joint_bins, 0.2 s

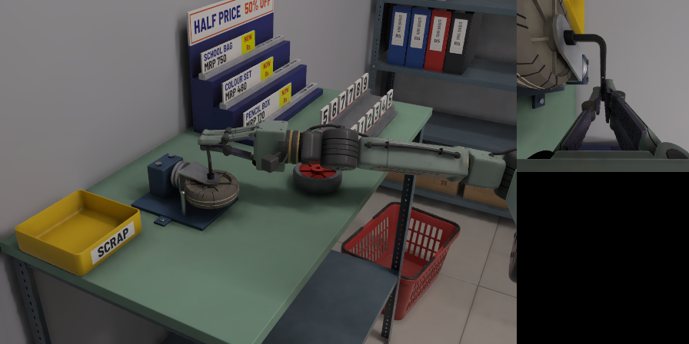R joints 109 77 -86 122 27 -17 143, 743 -323 110, 100 -5 0, 0 0 100, 5. Torso joints 573. Base. Camera 563 602 559, 8 -87 -48, -100 -9 0

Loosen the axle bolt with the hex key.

127 133 126 124 133 137 127 0 128 128 128 128
